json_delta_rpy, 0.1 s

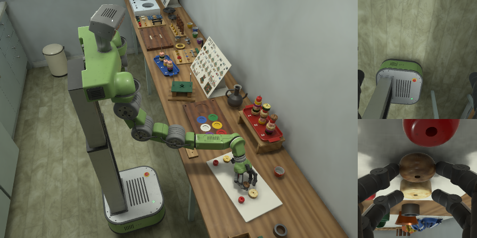R 608 -515 889, 15 -55 -82, 96 26 0, 38, tips 18 -26 147, 18 27 147, -18 25 146, -18 -25 146. L 95 750 1008, 0 0 -100, 100 10 0, 126, tips 18 74 147, 18 -74 147, -18 -74 147, -18 74 147. Base. Camera 40 -1126 2141, 21 67 -71, 96 -29 0

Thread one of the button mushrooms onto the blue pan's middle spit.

{"right": {"position": {"x": 0.0, "y": 0.5, "z": -0.3}, "grip": 0.17, "thumb": {"thumb_x": 0.0, "thumb_y": 1.4, "thumb_z": 0.0}, "index": {"index_x": 0.0, "index_y": -1.1, "index_z": -0.1}, "middle": {"middle_x": 0.0, "middle_y": -1.8, "middle_z": -0.1}, "ring": {"ring_x": 0.0, "ring_y": 1.5, "ring_z": -0.1}}}
